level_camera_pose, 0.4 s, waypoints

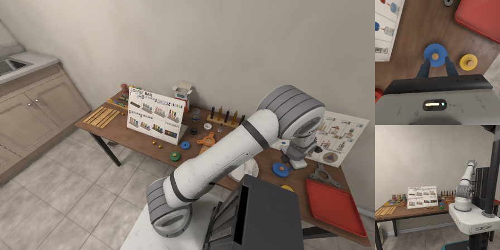R 531 668 329, 26 97 4, 11 1 -99, 38. Base. Head -66 47. Camera 757, 0 73 68, 100 0 0
R633667332526597504511501401038 B500500500 E500500

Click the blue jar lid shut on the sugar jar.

R633681335526597503511501401038
